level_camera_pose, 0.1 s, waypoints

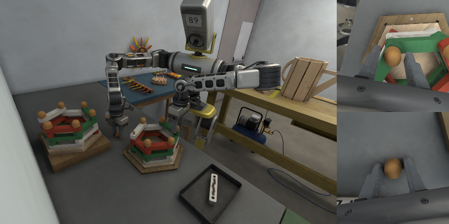R -214 540 699, 0 100 0, 84 0 -54, 36. L 76 425 632, 0 100 0, -53 0 -85, 40. Base. Camera 553, 4 48 88, 100 -9 0
R446635425500600500584500446036 L519606408500600500447500415040 B500500500

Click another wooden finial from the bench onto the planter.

R447635425500600500585500447000 L519606408500600500446500416050
